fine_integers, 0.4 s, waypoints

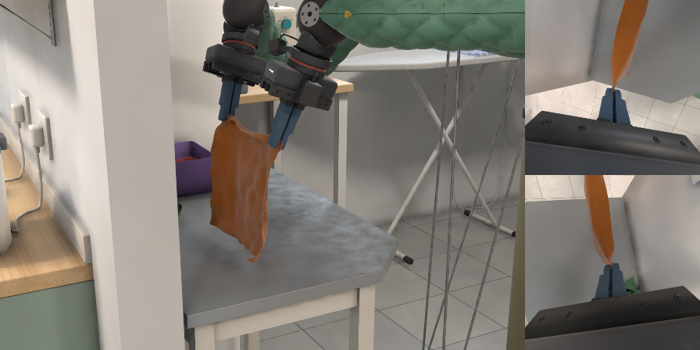R 713 89 250, 29 35 -89, 92 16 36, 2. L 677 301 251, 35 -11 -93, -93 -16 -33, 2. Base. Camera 1019 1442 560, -25 -92 -30, -96 27 -2
71283,8907,25029,18866,23901,7337,230,67733,30146,25052,-22322,19289,-5131,240,0,0,0

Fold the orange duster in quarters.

71360,8906,25574,18735,23941,7544,0,67742,30192,25597,-22195,19210,-5358,0,2,3,0
